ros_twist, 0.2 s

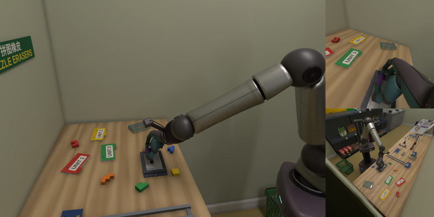R 644 123 29, 38 19 -91, 52 -85 4, 21, tips 17 22 107, 17 71 107, 7 45 63, -10 42 56, -22 42 51. Base. Camera 361 713 512, 32 -85 -41, -93 -37 4

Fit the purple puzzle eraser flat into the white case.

twist: {linear: {x: 0.000, y: 0.000, z: -0.013}, angular: {x: 0.02, y: 0.03, z: -0.02}}
gripper: {position: 0.006}
thumb: {thumb_x: 0.000, thumb_y: 0.000, thumb_z: 0.000}
index: {index_x: 0.000, index_y: 0.000, index_z: 0.000}
middle: {middle_x: 0.000, middle_y: 0.000, middle_z: 0.000}
ring: {ring_x: 0.000, ring_y: 0.000, ring_z: 0.000}
little: {little_x: 0.000, little_y: 0.000, little_z: 0.000}
cmd_vel: {linear: {x: 0.000, y: 0.000}, angular: {z: 0.00}}
